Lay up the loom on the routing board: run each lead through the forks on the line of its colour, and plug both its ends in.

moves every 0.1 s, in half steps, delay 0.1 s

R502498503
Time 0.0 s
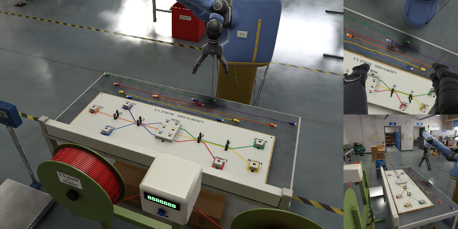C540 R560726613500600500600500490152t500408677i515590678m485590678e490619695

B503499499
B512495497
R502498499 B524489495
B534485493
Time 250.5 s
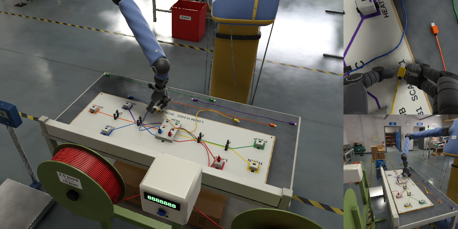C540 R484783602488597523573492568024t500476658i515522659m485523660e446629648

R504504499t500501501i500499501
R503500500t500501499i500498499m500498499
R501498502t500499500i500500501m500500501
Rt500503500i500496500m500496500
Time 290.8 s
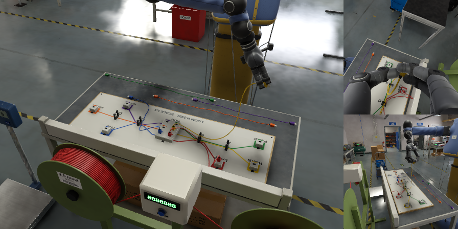C540 R602680516547587487490491401000t500486660i515500657m485517662e487609605

R499526518
R496528508
R492526499
R492518496
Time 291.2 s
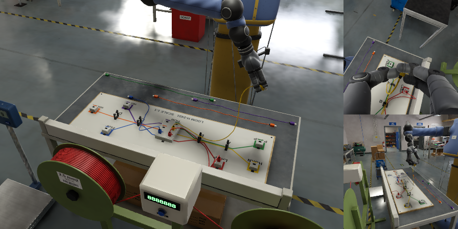C540 R601686519547587487490491401000t500486660i515500657m485517662e484613607

R494512499
hold
hold
hold
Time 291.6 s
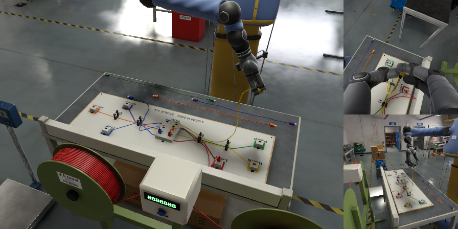C540 R600689518547587487490491401000t500486660i515500657m485517662e483615607

hold
hold
hold
R510502497501502502500
R520508490501502504500
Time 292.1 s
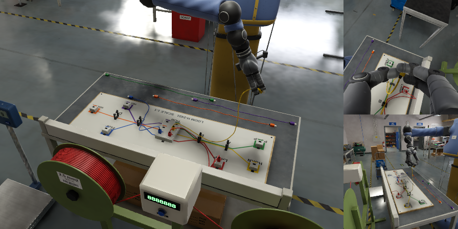C540 R600689518547587487490491401000t500486660i515500657m485517662e483615607

R536516481501500509500
R550524474502500513500e572488453
R561530465502502516500m500484491e590482450
R568532461501502519500
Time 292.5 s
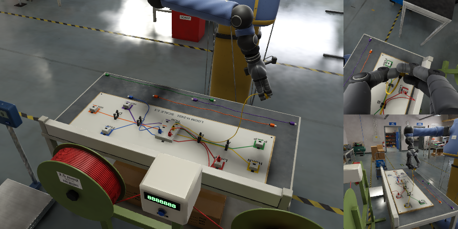C540 R608694513541591489490492401000t500486660i515500657m485517662e494614601

R569534460501502519500t500510495i500498499m500482490
R569538460500502520500t500512493i500497498m500481489
R567536459501502522500t500514492i500495497m500480488
R569536459502502520500t500515491i500495497m500479487
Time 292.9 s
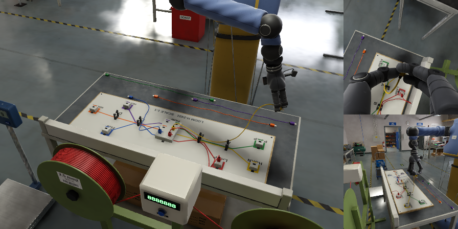C540 R622703503528596490490493401000t500486660i515499657m485517662e518612590

R569536459501502519500t500517490i500494496m500478486
R568534461500502520500e652498474
R563532464499502518500m500477486e654500484
R560528467500500517500i500494496
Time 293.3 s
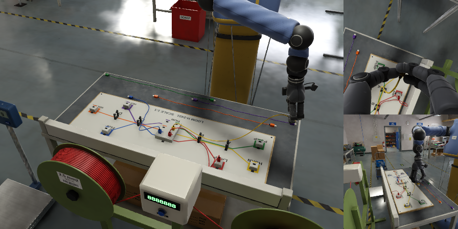C540 R634710495516598492489494401000t500487660i515499657m485517662e549611583

R552524470501500514500
R547524476499502513500
R534512483
R523504494496500505500
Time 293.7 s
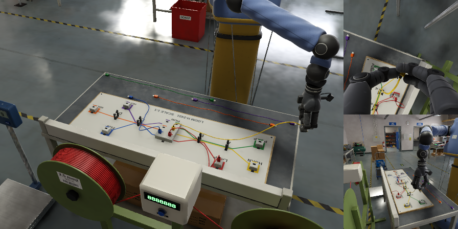C540 R646717487506600494490494401000t500487661i515499657m485517662e580613583

R509498499t500515491i500495497m500478487
Rt500511493i500498498m500481488
Rt500508496i500501500m500484490
Rt500507496
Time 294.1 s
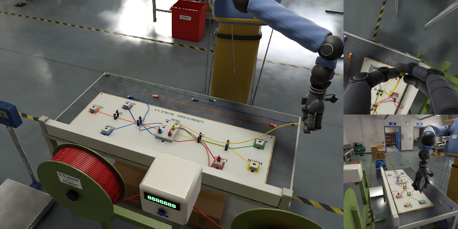C540 R648717486504600492490493401000t500487661i515499657m485517662e587614584

hold
hold
R501498504
hold
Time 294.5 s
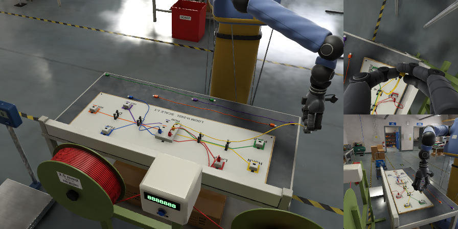C540 R648717486504600492490493401000t500486661i515500657m485517662e587614584

hold
hold
hold
hold
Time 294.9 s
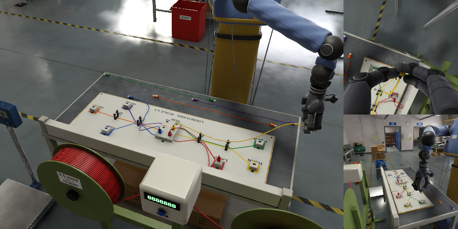C540 R648717486504600492490493401000t500486661i515500657m485517662e587614584

hold
hold
hold
hold
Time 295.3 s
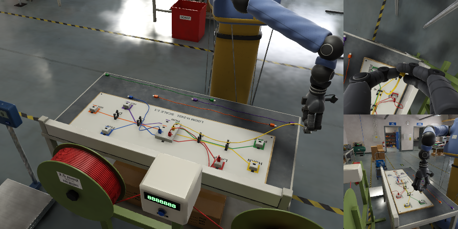C540 R648717486504600492490493401000t500486661i515500657m485517662e587614584

R504498512
R507500520e500500500
R513502532e492492499
R521506542e486496495
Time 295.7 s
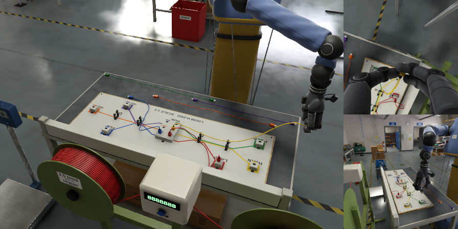C540 R649718488504600492490493401000t500486661i515500657m485517662e585613583

R526514546499498498500e479506495
R530526545498496497500
R533530528494496492500t500509495i500499499m500484490
R537548517491492491500t500508496
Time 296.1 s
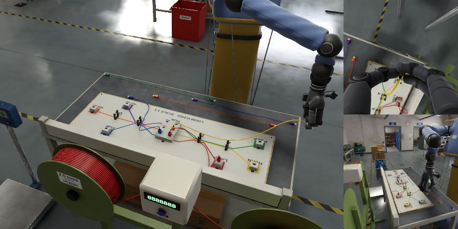C540 R655722496506599490491491401000t500486661i515500657m485517662e578613582

R538560502487490489500
R537568490485490486500t500510494i500498498m500482489
R533572484484488485500t500512493i500497498m500481488
R530570483482488486500t500514492i500496497m500480487
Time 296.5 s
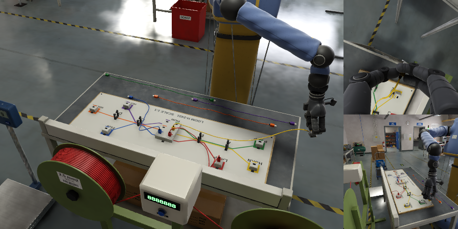C540 R663734496513598483497484401000t500486661i515500657m485517662e574622583

R528570487482488486500t500515491i500494497m500478487
R526570496483490487500t500517490i500494496m500477486
R525570504485492489500i500494496
R525568511486492488500
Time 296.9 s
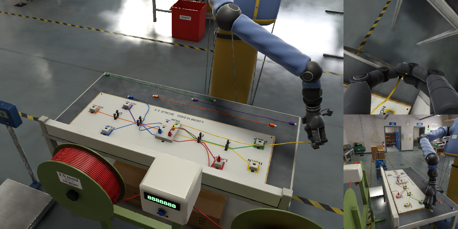C540 R670752493525593473504472404000t500487661i515499657m485517662e571635584

R523566515487492489500i500494496m500477485e487556512
R521564515489494491500e497550512
R514560509493496493500
R510554503494498495500
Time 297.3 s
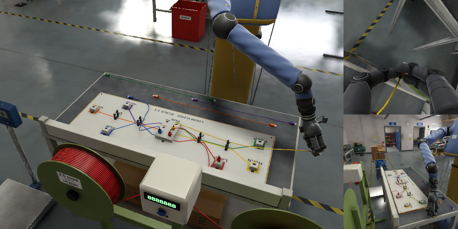C540 R675766495532589468506464407000t500487661i515498657m485517662e568646586

R502548496495500496500
R494538495496502498500
R486528498t500513492i500496497m500479487
R484518502499502498500t500511493i500498498m500481488
